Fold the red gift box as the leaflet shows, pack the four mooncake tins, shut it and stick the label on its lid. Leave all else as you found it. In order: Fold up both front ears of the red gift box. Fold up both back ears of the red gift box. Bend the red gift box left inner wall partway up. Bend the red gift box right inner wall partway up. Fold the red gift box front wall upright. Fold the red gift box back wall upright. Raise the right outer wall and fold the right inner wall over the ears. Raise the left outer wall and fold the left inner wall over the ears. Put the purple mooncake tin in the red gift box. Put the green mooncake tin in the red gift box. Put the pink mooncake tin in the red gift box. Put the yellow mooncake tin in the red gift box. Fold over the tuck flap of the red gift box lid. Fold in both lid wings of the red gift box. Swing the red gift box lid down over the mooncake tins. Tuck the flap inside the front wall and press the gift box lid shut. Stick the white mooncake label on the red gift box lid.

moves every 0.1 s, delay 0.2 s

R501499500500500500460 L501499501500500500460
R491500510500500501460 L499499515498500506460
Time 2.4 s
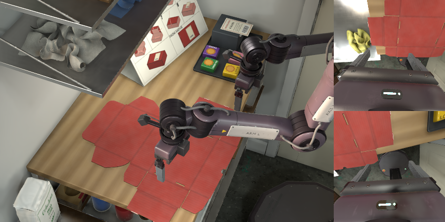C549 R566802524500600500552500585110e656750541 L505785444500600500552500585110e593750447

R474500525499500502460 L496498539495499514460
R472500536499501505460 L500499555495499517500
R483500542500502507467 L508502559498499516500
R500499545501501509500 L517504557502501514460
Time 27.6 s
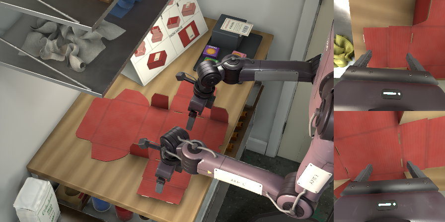C549 R523818516483599500537506593100e622757511 L500818456488599511536494593100e583757403

R499493496 L502494504
R501497498 L502497501
hold
hold
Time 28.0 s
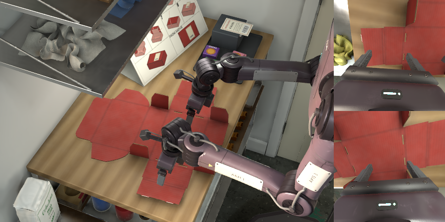C549 R522813513483599500537506593100e621757509 L501813459488599511536494593100e583757404

hold
R495514504501497496480 L498501493
R490527507502494492500 L496503486
R488530508501494492500 L495505483500499500500
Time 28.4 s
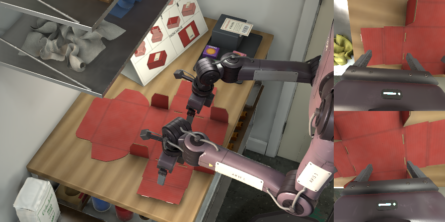C549 R521815513485599500535505594100e619757510 L501813458488599512536494593100e583757404

R490526507501495494500 L495504483
R496519504501497497500 L496503483500499501500
R501512500 L497503483500499501500
R502506493 L497503483
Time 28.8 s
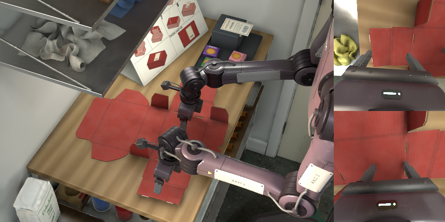C549 R516827516495600501528500596080e608755514 L498815451487599511535494593100e585757403

R502504485500501500500 L496503484500499500500
R502504479500502499500 L495504484
R501504477500502499500 L495504484500499500500
R501504477500502500500 L495504483
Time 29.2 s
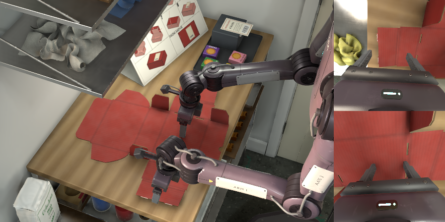C549 R517828513495600502529500596079e607754513 L496817445487598511534494594100e585757402

R503504477500502500500 L495504483500499501500
R503504479 L496503484
R503504483500501500500 L496503485500499500500
R503504489 L498502490
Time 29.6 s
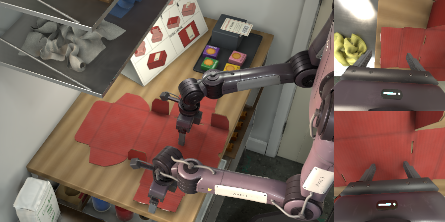C549 R516828503495600502532500595080e607754510 L494819437486598511533494594100e586757401

hold
hold
hold
R503506498 L501507507499500497500
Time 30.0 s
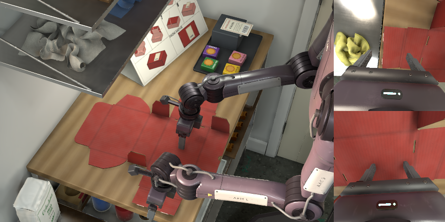C549 R516828501495600502533500594080e607755510 L493819434486598511532494594100e586757401

R504508497 L502515513498500494500
R505510497 L502515514498500495500
R505512497 L502511512498500496500
L504505512
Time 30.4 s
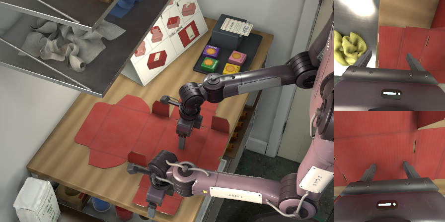C549 R516828501494600502533500594080e607754510 L494824439492599509532494595100e581757402

L505500513
L504493511501500502500
L504487510503500505500
L505484513504500506500
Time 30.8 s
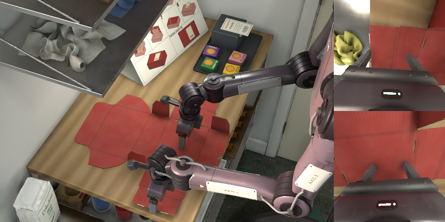C549 R516828501494600502533500594080e607754510 L495824442493599508532495595101e580756403

L506483515504500506500
L507483519506500505500
L508484521508500503500
L507486521510500496500
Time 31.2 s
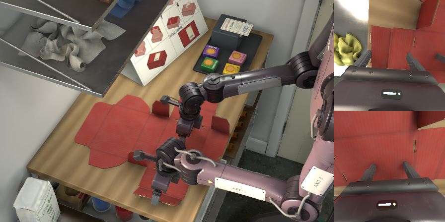C549 R516828501494600502533500594080e607754510 L497817447484598512532493595100e586757401

L506489518510501491500
L505501515507501492500
L504512510504500496500
L502516505
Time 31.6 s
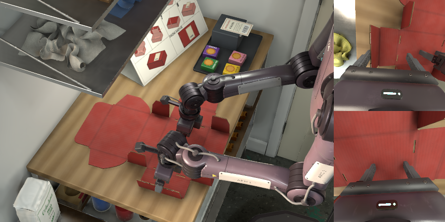C549 R516828501494600502533500594080e607754510 L499813455491597524531480593100e588756413

L502517503
L501516503498500501500
L501515503495501502500
L502514503493501503500
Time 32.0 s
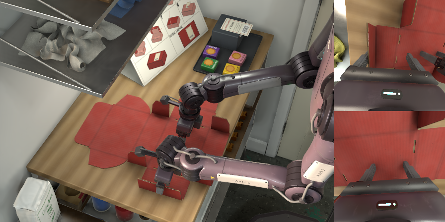C549 R516828501494600502533500594080e607754510 L499820456492597523531480593100e586757410

L501513502492500503500
L501512501494500502500
L501510502496500501500
L502506505498500501500
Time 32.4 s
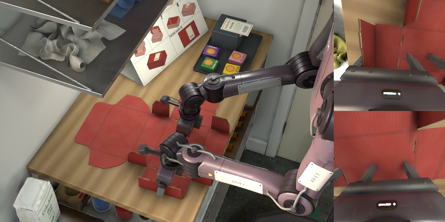C549 R516828501494600502533500594080e607754510 L500826457488598513532492594100e582757404

L503502507
L503497507
L503492507
L504487508
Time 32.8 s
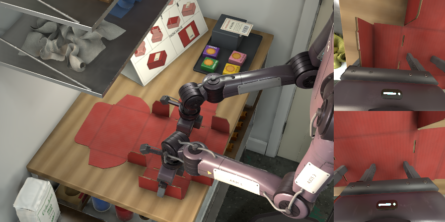C549 R516828501494600502533500594080e607754510 L500827458487599510532495595101e581757403

L504483509
L505480511
L505479512
L505481513503500499500
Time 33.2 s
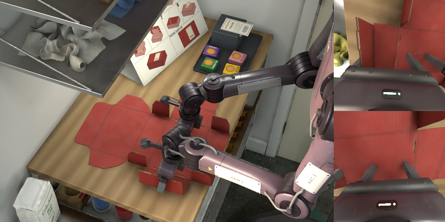C549 R516828501494600502533500594080e607754510 L501820460487599510532495595101e582757403

L504485511504500498500
L503490508504500498500
L502494504503500499500
L501496502
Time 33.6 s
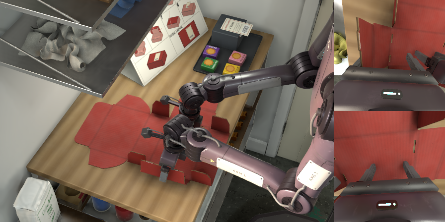C549 R516828501494600502533500594080e607754510 L502813464488598513532491594100e583757407

hold
hold
hold
hold
L495504484498500501500
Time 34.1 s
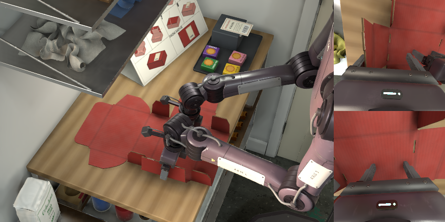C549 R516828501494600502533500594080e607754510 L502813464489598515532490594100e584757407

L489507468496500502500
L486503460499500506500
L487493462502500509500e513502478
L492470477503501512500
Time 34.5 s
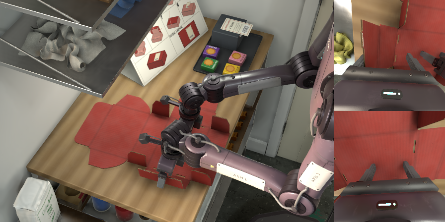C549 R516828501494600502533500594080e607754510 L498814453484598512532493594100e585757402

L496451495503504513505
L497460509499513510500
R505511497 L495480517494523506500
R505506497 L492493520491529503500
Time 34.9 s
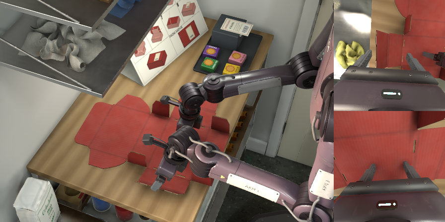C549 R516828501494600502533500594080e607755510 L496799449469594517542497591105e590757397

R505500498500500499520 L493499522490531501500
R505495501 L494501522489531501500
R505490506500500501500 L496500522489531502500
R505487512499500502500 L496500521489532502500
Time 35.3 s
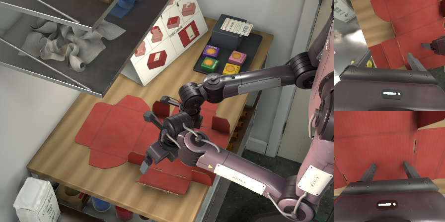C549 R517827501495600502533500594080e608755510 L492798458474595516578511562105e580757402

R506488517499500502500 L496500522489532501500
R506490521499500503500 L495501522490531501500
R507493524500500503500 L494503521490530501500
R507494525500500503500 L495508518491527500500
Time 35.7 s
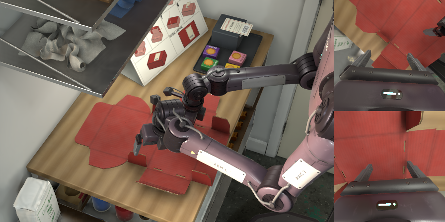C549 R519822508492600501533502595100e613756510 L490798468479597512597519515105e568754407

R508494525499500503500e508501505 L496514515492524498500
R508494525499500503500e507500504 L498526510493518494500
R508495525500500503500 L499538506494512491500
R508497525500500503500 L500546502495508490500
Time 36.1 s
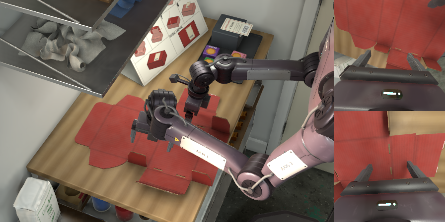C549 R521820518488599500533504594100e617757512 L488803475484599506596517480105e559750411

R508499526 L501546499496506490500
R509500525500500501500 L501535498498503494500
R509500525500500501500 L501522498
R510501524 L502513498
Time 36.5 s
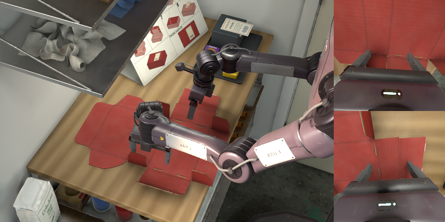C549 R525819531484599500532506595100e621757512 L487824476500600500595500467105e546740419

R510503523 L503509499
R508506519499500499500 L503508499
R505508515499500498500 L503508499
R502511510499500496500 L504511499
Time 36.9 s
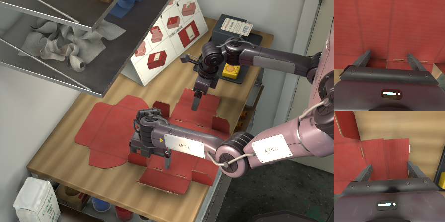C549 R529820541484599499532506594100e621757513 L487828475500600500595500467105e545739420

R501512506499500495500 L505513498
R501507503
R500502501
hold
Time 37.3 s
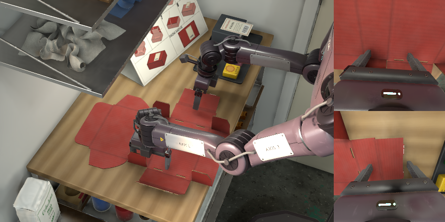C549 R530824544489599497532506594100e617756515 L487828475500600500595500467105e545738421

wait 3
R498500500
R497500500
hold
hold
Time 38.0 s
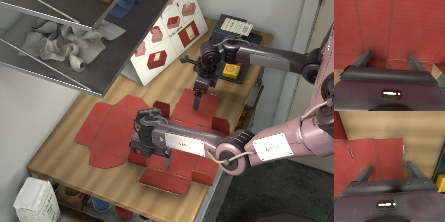C549 R529825544489599497533506594100e617756515 L487828475500600500595500467105e545738421

hold
R499503499500499499500
R499506497499499498500
R499507497499500497500
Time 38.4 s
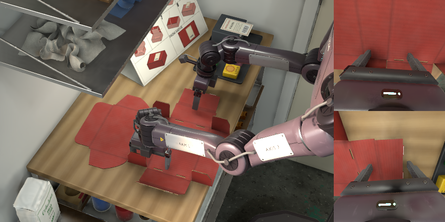C549 R529825544490599497532506595100e616756516 L487828475500600500595500467105e545738421

R499506496499500497500
R498504494
R497501491
R496501489
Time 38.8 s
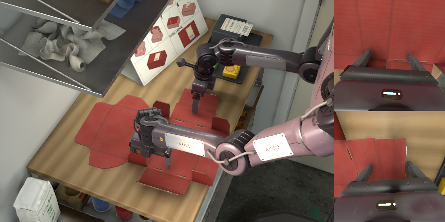C549 R529827543493600496532506595100e614755516 L487828475500600500595500467105e545738421

R496501490
R496496490499500502500
R497491490500499504500
R496488488500499506500
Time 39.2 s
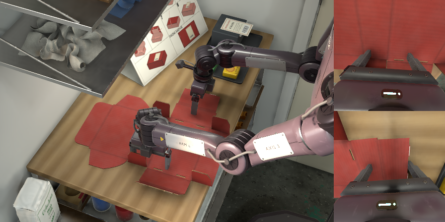C549 R528827541493600497533505594101e615756516 L487828475500600499595500467105e545738421

R496486487500500507500
R494484484500500507500
R494484481500500507500
R493484478497499508500
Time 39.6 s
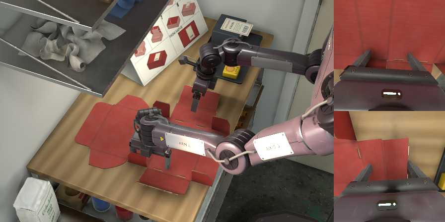C549 R527820539485599501533504594101e620757514 L487828475500600499595500467105e545738421

R492486476494499507500
R492488478489500503500
R493492482486499499500
R495503485489499498500
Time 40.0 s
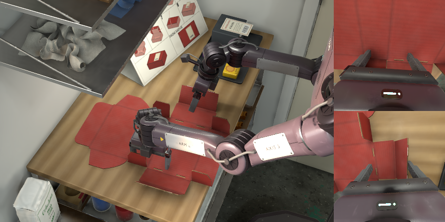C549 R524813531477597494532513594100e620757506 L487828475500600500595500467105e545738421

R497513490
R499517495498500500500
R500517497
R499516497502500499500
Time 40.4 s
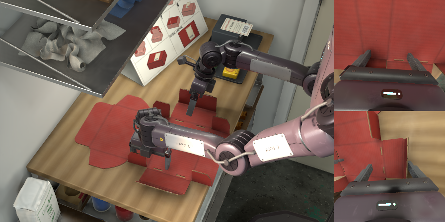C549 R523817527478596485532522592100e616756502 L487828475500600500594500467105e545738421

R499516497506500498500
R499516497508499497500
R499515496507499497500
R499513496506500498500
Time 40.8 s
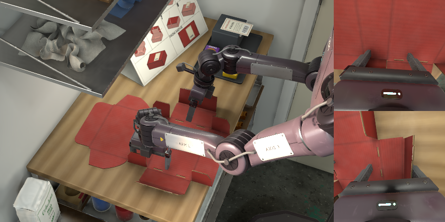C549 R523823526481598493532513594100e618757509 L487828475500600500594500467105e545738421

R499510496504500499500
R498508493
R497505490
R498499490
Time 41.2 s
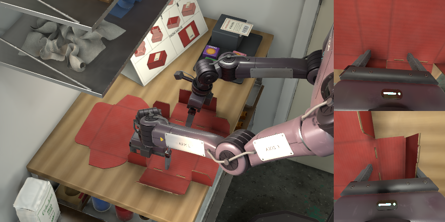C549 R523827526484599500533505594101e619756514 L487828475500600499594500467105e545738421

R498494490
R496487490
R496483488
R495480486
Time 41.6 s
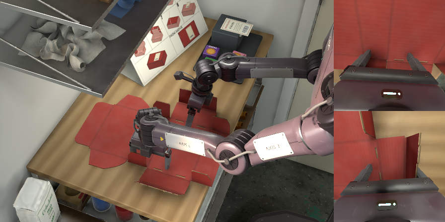C549 R523824525484599501533504594101e619757514 L487828475500600499594500467105e545738421

R494480484
R494481483496499502500
R495484486494499502500
R501495502497499501500
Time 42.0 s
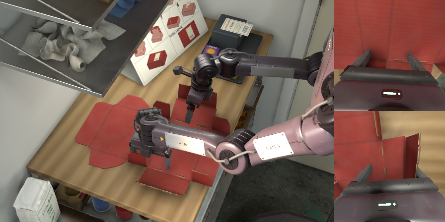C549 R521815521484599500533505594101e619757511 L487828475500600499594500467105e545738421

R507505522501499501500
R511505536502500503500
R512498537502500507500 L505513498500499500500
R509477525504501510500
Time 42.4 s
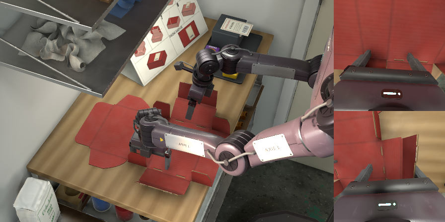C549 R523814526482598500532506595100e619757509 L487828475500600500594500467105e545738421

R505457510504503512492
R505458497501510510500
R508471489497518507500
R510485484494524505500
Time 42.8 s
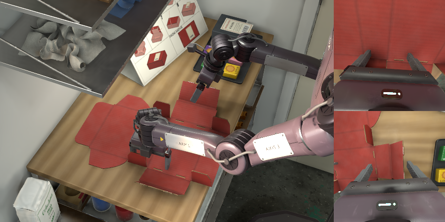C549 R527800535466594506538508592100e631757507 L487828475500600500594500467105e545738421

R513495483492528502500
R514500482490529501500
R514501482490529501500
R514501482490529501500
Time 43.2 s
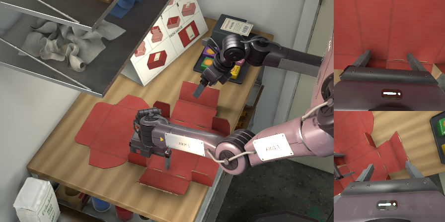C549 R533796527465593509570520568092e640756508 L487828475500600500594500467105e545738421

R514501482490529501500
R514501482490529501500
R514502482491529501500
R514502482491529501500
